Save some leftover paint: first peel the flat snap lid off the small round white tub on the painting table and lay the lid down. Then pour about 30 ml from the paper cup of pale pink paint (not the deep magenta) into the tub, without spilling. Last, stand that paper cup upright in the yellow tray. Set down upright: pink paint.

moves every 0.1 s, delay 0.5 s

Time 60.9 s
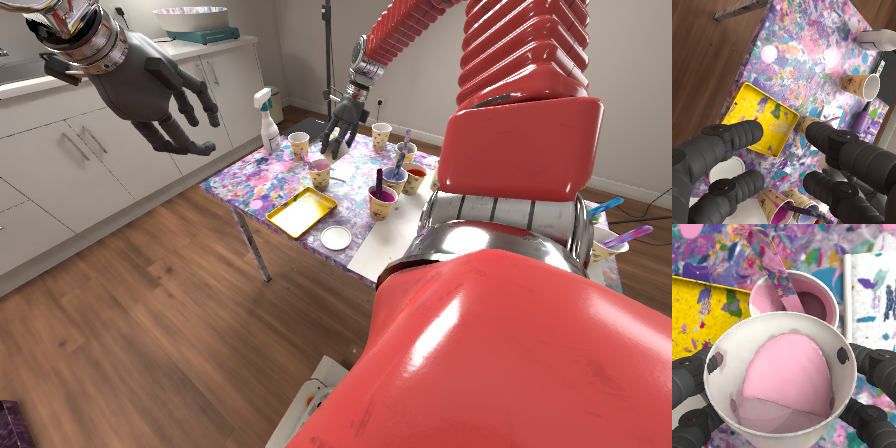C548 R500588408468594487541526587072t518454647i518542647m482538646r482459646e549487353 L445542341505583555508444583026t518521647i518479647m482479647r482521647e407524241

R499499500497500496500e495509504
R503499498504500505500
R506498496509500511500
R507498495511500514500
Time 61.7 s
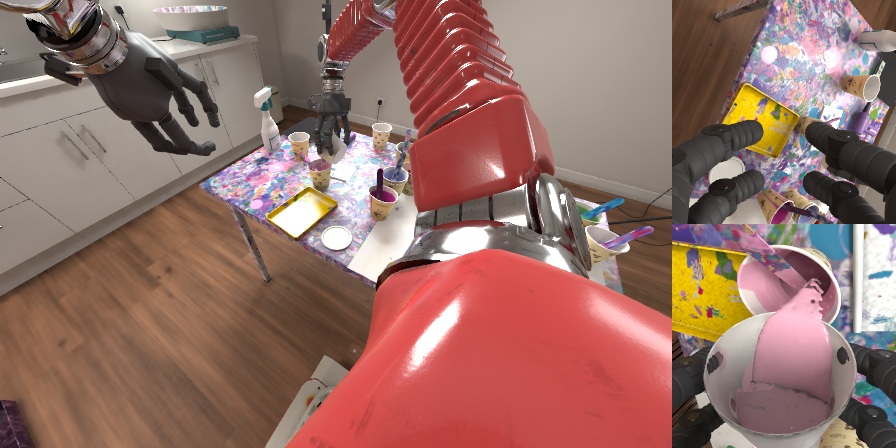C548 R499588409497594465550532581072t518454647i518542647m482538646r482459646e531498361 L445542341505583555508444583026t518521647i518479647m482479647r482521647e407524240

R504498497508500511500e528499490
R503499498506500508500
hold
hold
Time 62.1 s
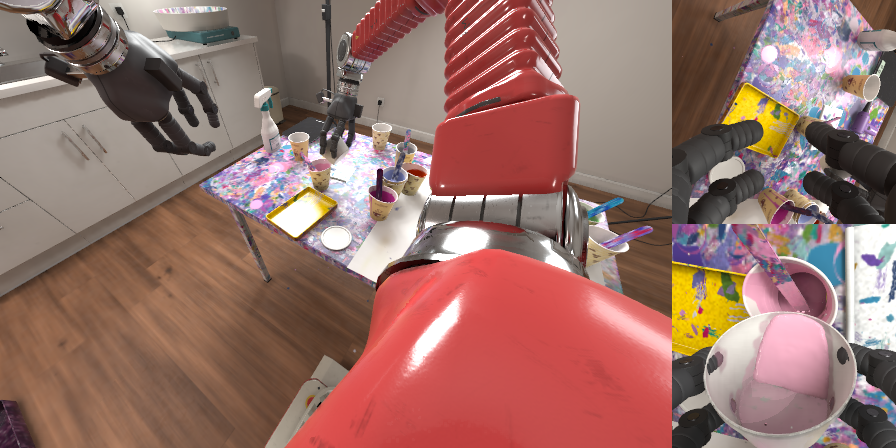C548 R500588408477595481544528586072t518454647i518542647m482538646r482459646e549492356 L445542341505583555508444583026t518521647i518479647m482479647r482521647e407524241

R500498500500500500500
hold
hold
hold
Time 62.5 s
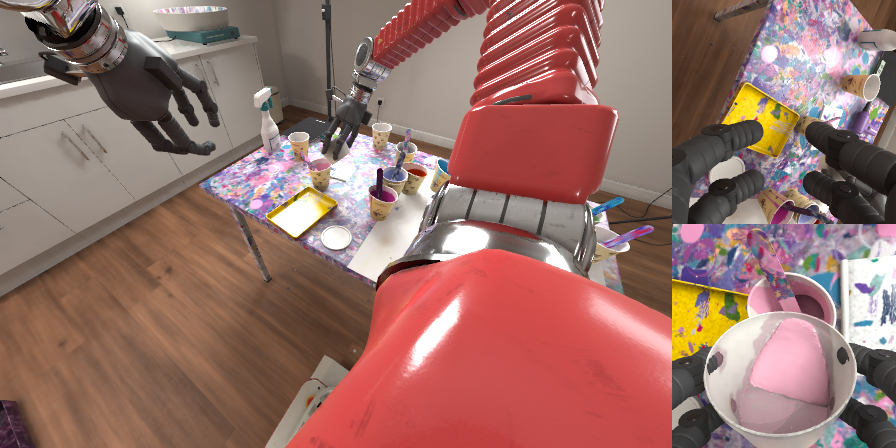C548 R501587407461592493539523589072t518454647i518542647m482538646r482459646e562491352 L445542340505583555508444583026t518521647i518479647m482479647r482521647e407524241

hold
hold
hold
hold
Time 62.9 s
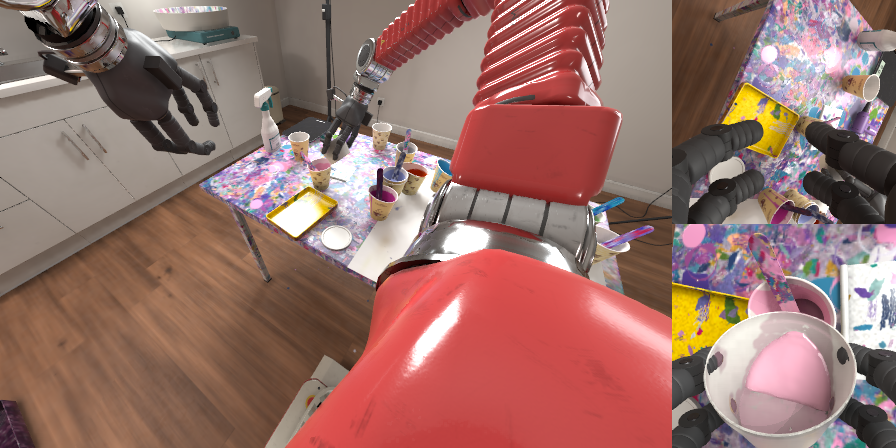C548 R501587407461592493539523589072t518454647i518542647m482538646r482459646e563491352 L445542340505583555508444583026t518521647i518479647m482479647r482521647e407524241

hold
hold
hold
hold
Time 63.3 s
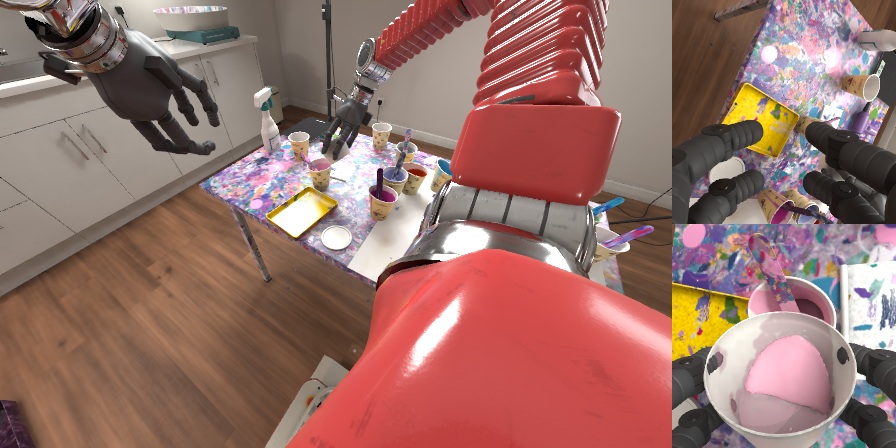C548 R501587407461592493539523589072t518454647i518542647m482538646r482459646e563491352 L445542340505583555508444583026t518521647i518479647m482479647r482521647e407524241

hold
hold
hold
hold
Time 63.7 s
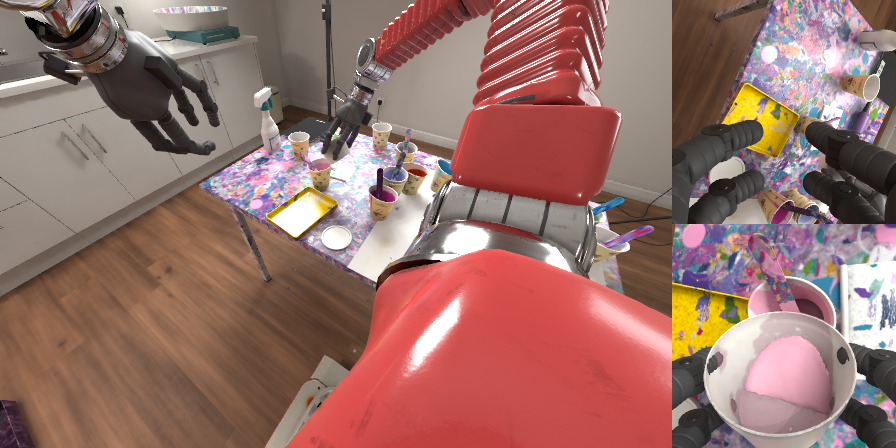C548 R501587407461592493539523589072t518454647i518542647m482538646r482459646e563491352 L445542340505583555508444583026t518521647i518479647m482479647r482521647e407524241

hold
hold
hold
hold
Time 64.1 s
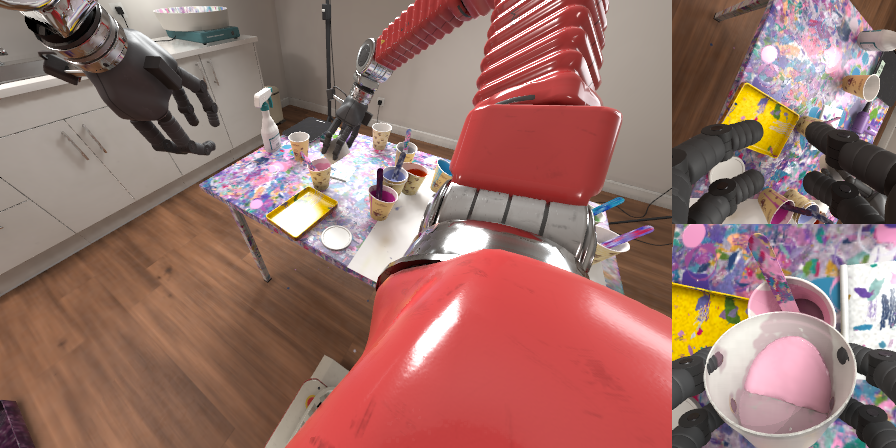C548 R501587407461592493539523589072t518454647i518542647m482538646r482459646e563491352 L445542340505583555508444583026t518521647i518479647m482479647r482521647e407524241

hold
hold
hold
hold
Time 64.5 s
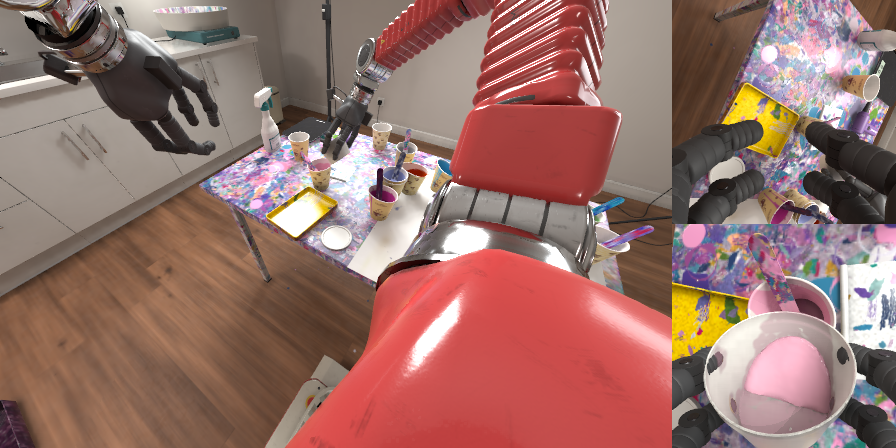C548 R501587407461592493539523589072t518454647i518542647m482538646r482459646e563491352 L445542340505583555508444583026t518521647i518479647m482479647r482521647e407524241

hold
hold
hold
hold
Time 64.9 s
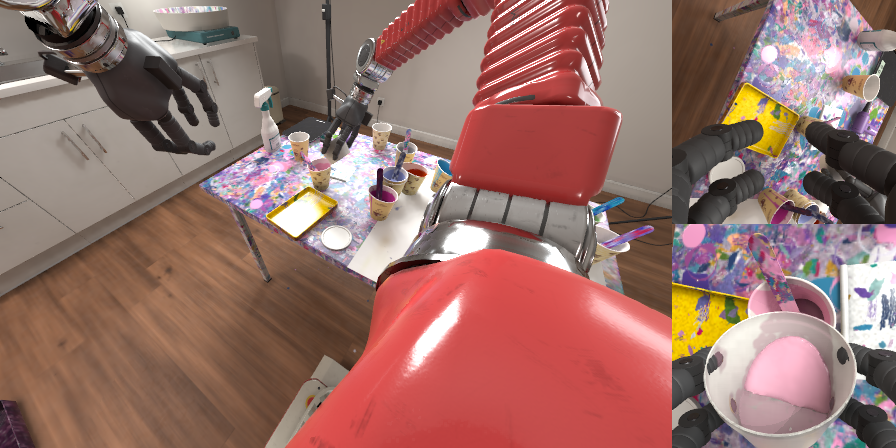C548 R501587407461592493539523589072t518454647i518542647m482538646r482459646e563491352 L445542340505583555508444583026t518521647i518479647m482479647r482521647e407524241

hold
hold
hold
hold
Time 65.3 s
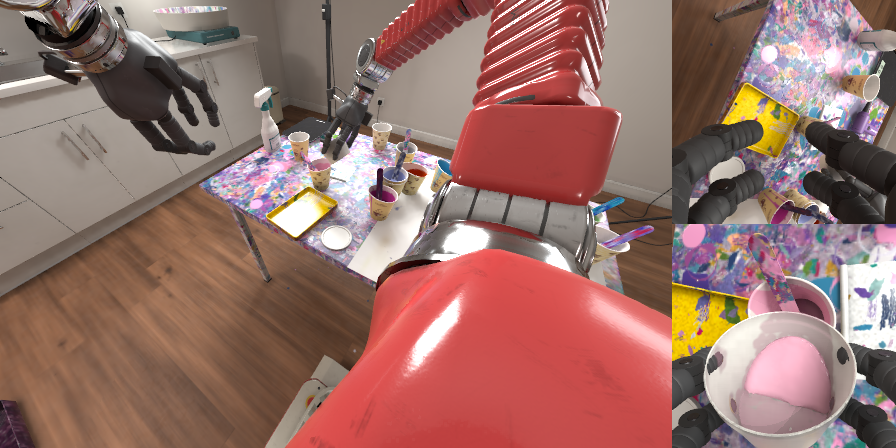C548 R501587407461592493539523589072t518454647i518542647m482538646r482459646e563491352 L445542340505583555508444583026t518521647i518479647m482479647r482521647e407524241

hold
hold
hold
hold
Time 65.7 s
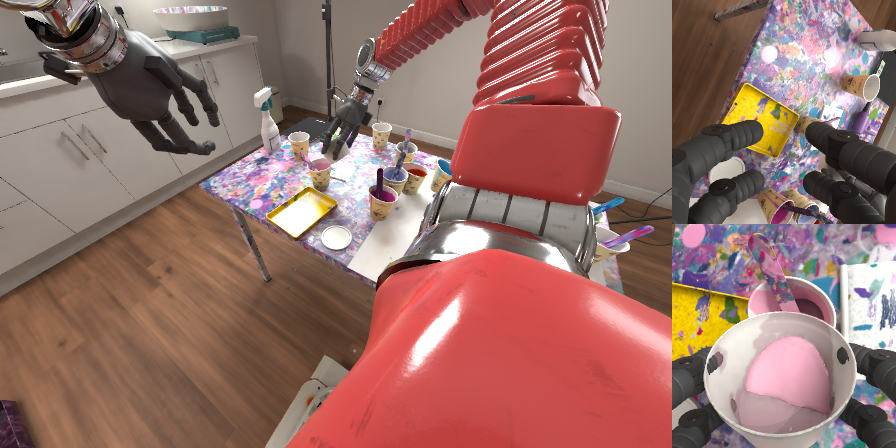C548 R501587407461592493539523589072t518454647i518542647m482538646r482459646e563491352 L445542340505583555508444583026t518521647i518479647m482479647r482521647e407524241

hold
hold
hold
hold
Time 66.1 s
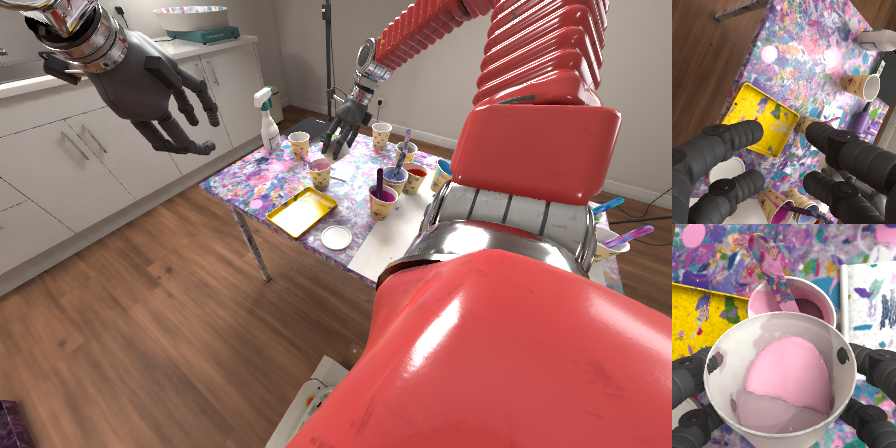C548 R501587407461592493539523589072t518454647i518542647m482538646r482459646e563491352 L445542340505583555508444583026t518521647i518479647m482479647r482521647e407524241

R493498495503502504500
R484498491506505507500
R476497487508508509500
R470498485510509511500
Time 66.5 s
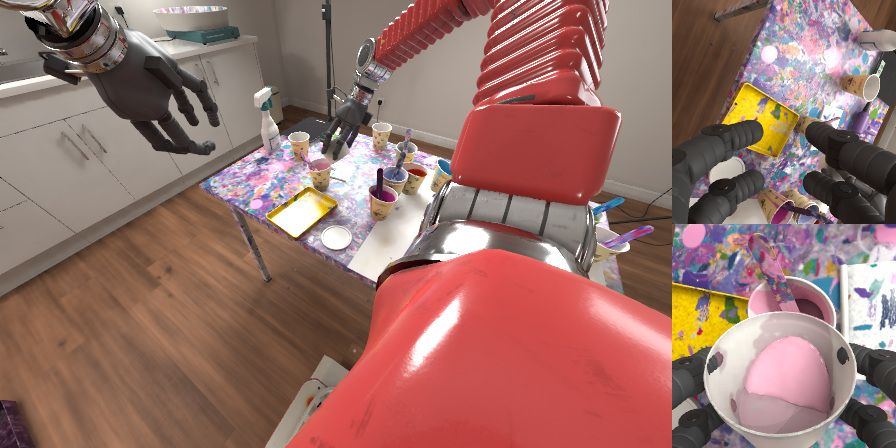C548 R501587407461592493539523589072t518454647i518542647m482538646r482459646e563491352 L445542340505583555508444583026t518521647i518479647m482479647r482521647e407524241

R468499485511510511500
R469500486511510511500
R469501488511510510500
R469503489511511510500
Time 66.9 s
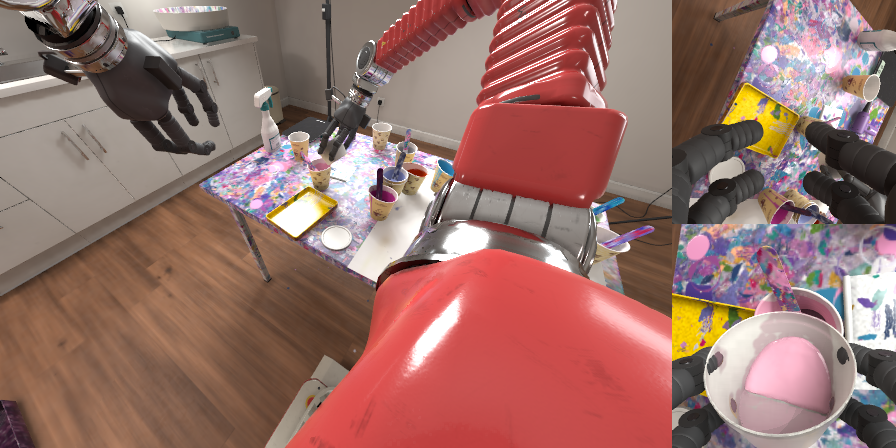C548 R497587406456590499541522589072t518454647i518542647m482538646r482459646e564490351 L445542340505583555508444583026t518521647i518479647m482479647r482521647e407524241

R469505491512511509500
R469508493512511509500e467504514
R470512496512512508500e463513518
R472516500512512507500e460521521
